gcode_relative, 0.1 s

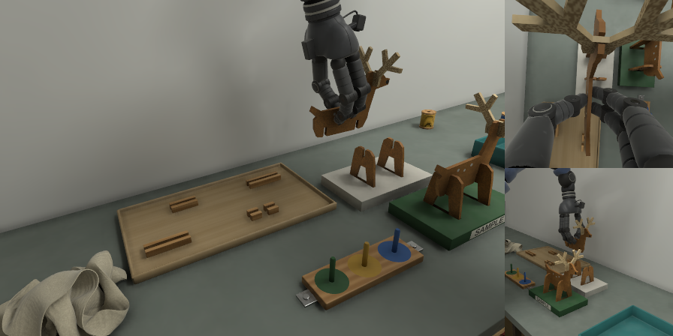R 665 -262 183, -12 -22 -97, -93 37 3, 0, tips 0 -12 176, 15 11 178, -15 10 177. Base. Camera 358 310 392, 62 -63 -46, -74 -67 -7

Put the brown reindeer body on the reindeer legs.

G91 G1 X-11.4 Y-13.8 Z0.2 A0.0 B0.0 C0.0 S0.0
